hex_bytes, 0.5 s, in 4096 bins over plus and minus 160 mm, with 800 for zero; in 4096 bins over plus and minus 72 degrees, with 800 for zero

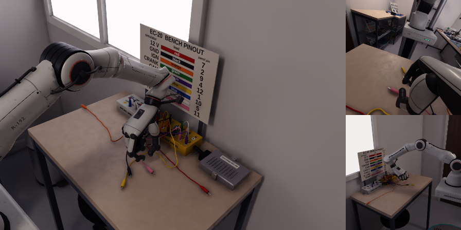R -51 728 770, 20 95 -24, -76 0 -65, 4, tips 25 48 155, 26 85 157, 9 62 105, -14 57 93, -31 55 85. Base. Camera 778, 4 57 82, 100 -6 0

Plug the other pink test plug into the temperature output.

80C7F99597FB80180DF81800800800800800800800800800800800800800800800800800800
